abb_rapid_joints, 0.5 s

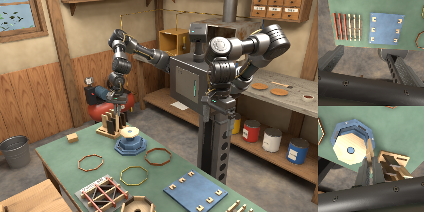R joints 124 14 -121 106 -64 22 -57, 518 -145 229, 7 -6 -100, 81 -58 9, 8. L joints -5 140 11 102 -78 49 115, 380 506 425, 0 0 -100, 0 -100 0, 110. Torso joints 735. Base. Camera 973 1084 920, -46 -77 -45, -85 53 -3
T_ROB_R: MoveAbsJ [124.2,14.4,-121.4,105.8,-63.5,21.8,-56.9], vmax, fine, tool0;
T_ROB_R: g_MoveTo 7.7;
T_ROB_L: MoveAbsJ [-4.9,140.3,10.5,102.2,-78.4,49.1,114.8], vmax, fine, tool0;
T_ROB_L: g_MoveTo 110.0;
Set_torso [734.6];
Set_base [0.0,0.0,0.0];

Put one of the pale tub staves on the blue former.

T_ROB_R: MoveAbsJ [114.6,13.4,-124.9,106.7,-58.9,10.9,-54.9], vmax, fine, tool0;
T_ROB_R: g_MoveTo 0.0;
T_ROB_L: MoveAbsJ [-4.8,140.2,10.5,102.4,-78.4,49.0,114.8], vmax, fine, tool0;
